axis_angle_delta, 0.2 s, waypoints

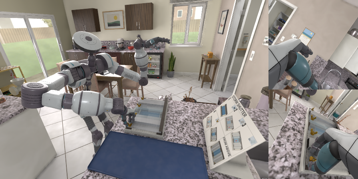R 640 -180 66, 0 0 -100, 3 100 0, 28, tips 21 34 153, 33 82 154, 9 82 154. L 654 373 563, 90 -35 -24, -42 -85 -33, 119, tips 21 14 152, 30 -130 154, 6 -130 154. Base. Camera 1141 -798 731, -52 74 -44, 83 56 -5

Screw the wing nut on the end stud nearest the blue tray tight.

right position: 0.0 0.0 0.7; gripper: 3.2; thumb: 0.0 -0.3 0.0; index: 0.0 0.3 0.0; middle: 0.0 0.3 0.0
left position: 0.0 0.0 0.0
